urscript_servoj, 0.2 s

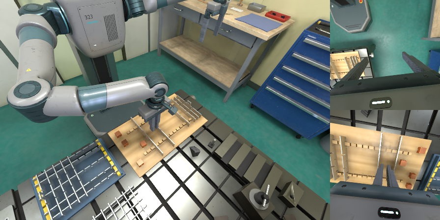R joints 83 24 -87 93 -96 91 70, 630 -85 73, 0 -1 -100, -3 -100 1, 13. L joints 119 72 -96 111 -74 107 -138, 480 450 300, 0 0 -100, 0 100 0, 128. Torso joints 584. Base. Camera 907 -340 662, -42 48 -77, 69 72 8
servoj([1.4538, 0.4227, -1.5156, 1.6165, -1.6799, 1.5871, 1.2237]) # right
rq_move(230) # right
servoj([2.0699, 1.2542, -1.6680, 1.9434, -1.2840, 1.8627, -2.4172]) # left
rq_move(0) # left
set_torso([0.584])
set_base([0.000, 0.000, 0.0000])

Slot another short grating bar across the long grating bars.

servoj([1.4559, 0.2547, -1.5165, 1.4957, -1.6895, 1.5870, 1.2702]) # right
servoj([2.0701, 1.2542, -1.6677, 1.9436, -1.2830, 1.8624, -2.4169]) # left
